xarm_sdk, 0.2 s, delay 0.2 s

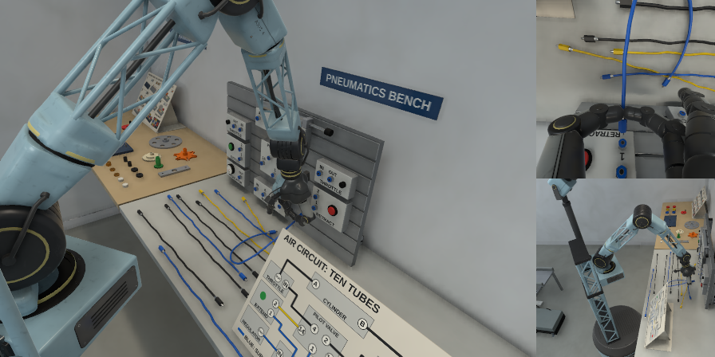R 653 -316 150, 19 -12 -97, 54 84 0, 0, tips 0 -15 158, 30 95 177, 0 6 161, -30 95 176. Base. Camera -202 -471 769, 84 25 -49, 31 -95 5
arm.set_servo_cartesian([652.9, -316.4, 150.2, 180.0, 12.9, 147.0])
arm.set_gripper_position(0)
arm.move_thumb(0.0, -14.6, 158.4)
arm.move_index(30.3, 94.6, 176.7)
arm.move_middle(0.0, 5.6, 161.4)
arm.move_ring(-30.3, 94.9, 176.4)
base.move(0.0, 0.0, 0.0)

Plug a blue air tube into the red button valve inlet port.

arm.set_servo_cartesian([660.3, -320.7, 151.0, 180.0, 12.9, 147.0])
arm.move_thumb(0.0, 2.5, 146.9)
arm.move_index(30.3, 95.2, 176.2)
arm.move_middle(0.0, -22.1, 139.5)
arm.move_ring(-30.3, 95.1, 176.4)
base.move(-0.1, 0.0, 0.0)
